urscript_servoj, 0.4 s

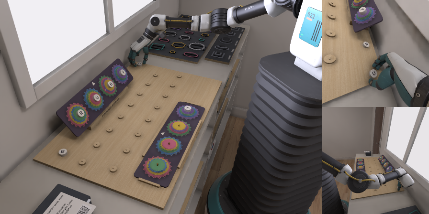R joints 25 51 53 69 -58 -41, 465 -627 27, 2 0 -100, 99 10 3, 38, tips 15 20 124, 24 73 125, 6 73 125, -10 40 66, -22 39 59. Torso joints 382. Base. Camera 871 637 756, -31 -73 -61, -93 37 2
servoj([0.4358, 0.8916, 0.9257, 1.2098, -1.0061, -0.7150])
rq_move(155)
set_thumb([0.015, 0.020, 0.124])
set_index([0.024, 0.073, 0.125])
set_middle([0.006, 0.073, 0.125])
set_ring([-0.010, 0.040, 0.066])
set_little([-0.022, 0.039, 0.059])
set_torso([0.382])
set_base([0.000, 0.000, 0.0000])

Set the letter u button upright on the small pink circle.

servoj([0.4398, 0.8896, 0.9166, 1.2102, -1.0049, -0.7229])
rq_move(198)
set_thumb([0.015, 0.029, 0.124])
set_index([0.024, 0.065, 0.125])
set_middle([0.006, 0.068, 0.125])
set_little([-0.021, 0.039, 0.059])
